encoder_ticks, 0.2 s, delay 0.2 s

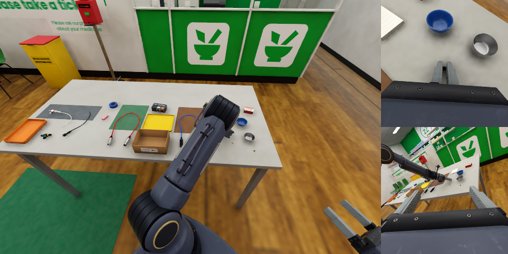R joints 33 31 1 118 76 72 46, 448 -182 214, 47 88 -7, 80 -46 -39, 110. L joints -6 65 -43 81 107 34 64, 681 298 19, 68 -19 -71, -26 -97 1, 8. Torso joints 519. Camera 35 52 734, 52 46 -72, 66 -76 0
2428,2398,2059,3393,2916,2872,2568,110,1981,2784,1563,2965,3261,2437,2779,8,519

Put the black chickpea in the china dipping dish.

2427,2396,2059,3393,2916,2872,2571,110,1957,2788,1521,2842,3105,2442,3005,7,518
